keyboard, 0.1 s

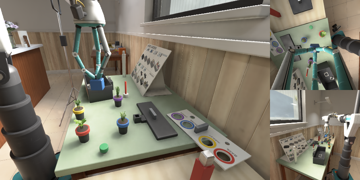R -125 135 412, 0 100 -1, -86 0 51, 6, tips 0 -10 199, 8 5 200, -8 5 199. Base. Camera 362, 0 41 91, 100 -1 0

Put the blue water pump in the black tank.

> a3 f3 w5 q1 z15
